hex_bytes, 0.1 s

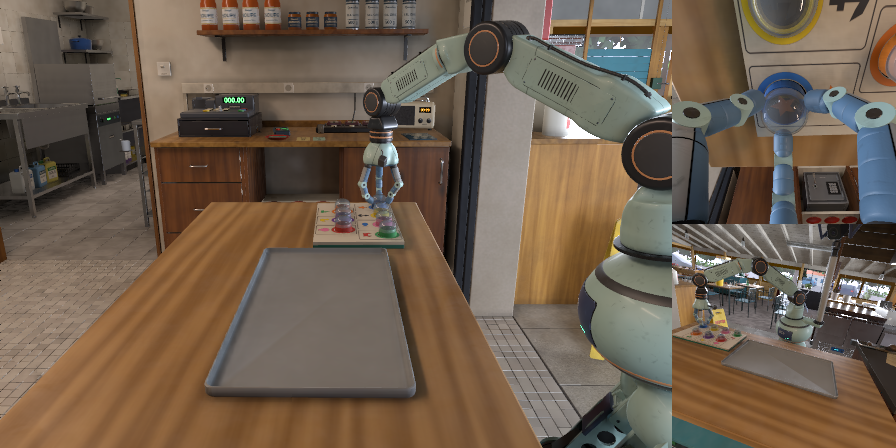R 115 342 1346, 0 100 0, -85 -1 52, 37, tips 0 -26 146, 23 14 146, -23 12 146. Base. Camera 389, 0 30 96, 100 1 0

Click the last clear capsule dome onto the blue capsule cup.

8008007E6800800800D94800800800800800800800800800800800800
